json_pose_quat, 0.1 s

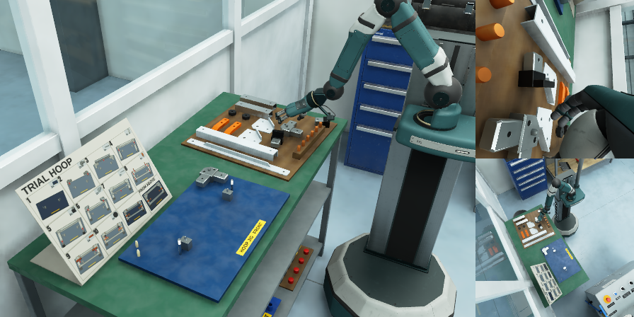R 52 -521 895, -48 -41 -78, 66 -75 0, 66, tips 15 6 124, 21 87 125, 4 87 125. Base. Camera 1550 7 1746, -74 -38 -55, -46 89 1
{"arm": {"position": [0.052, -0.521, 0.895], "rotation": [0.118, 0.882, 0.331, -0.314], "gripper": 0.066, "thumb": [0.015, 0.006, 0.124], "index": [0.021, 0.087, 0.125], "middle": [0.004, 0.087, 0.125]}, "base": [0.000, 0.000, 0.000]}

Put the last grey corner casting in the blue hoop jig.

{"arm": {"position": [0.052, -0.521, 0.865], "rotation": [0.118, 0.882, 0.330, -0.314], "middle": [0.004, 0.088, 0.125]}, "base": [0.000, 0.000, 0.001]}
